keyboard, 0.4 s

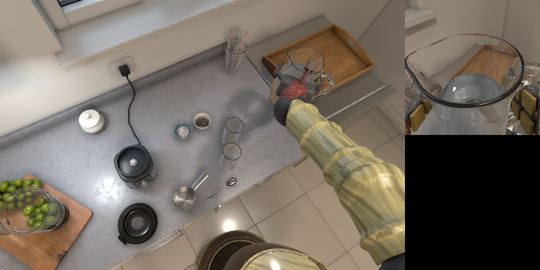R 337 666 509, 38 50 78, 90 0 -44, 105. Camera 964, 3 92 39, 100 -4 0

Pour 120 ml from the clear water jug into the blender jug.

> a7 r1 s3 x9
